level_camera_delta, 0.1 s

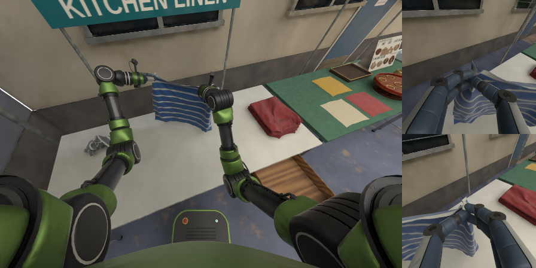R 60 439 592, 25 47 85, 96 0 -29, 0, tips 0 -8 144, 12 0 146, -12 2 145. L -286 439 698, 26 47 84, 96 0 -29, 0, tips 0 7 142, 12 0 145, -12 -2 146. Base. Head 0 55. Camera 1620, 0 82 57, 100 0 0

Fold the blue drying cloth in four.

R499500500500500500500t500531480i500476485m500478487 L499501500t500475485i500520487m500523486 B488528439 E500499
